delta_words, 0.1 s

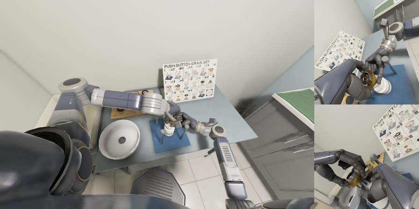R 82 525 288, -97 14 -20, -20 0 98, 14, tips 14 26 124, 15 66 125, 7 45 62, -10 43 56, -22 42 51. L 74 483 285, -1 100 0, -74 0 -68, 46, tips 15 -18 124, 24 -79 126, 6 -78 125, -10 -40 60, -21 -40 54. Base. Head 13 52. Camera 664, 0 79 62, 100 0 0

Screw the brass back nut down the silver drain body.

R right 0 tipaway 0 close 14t505537484i506466485m500500500r500500500l501499500 L near 1 tipnear 1 cw 20 close 15t501488498i499508499m500507499r500499497l500500498 B500500500
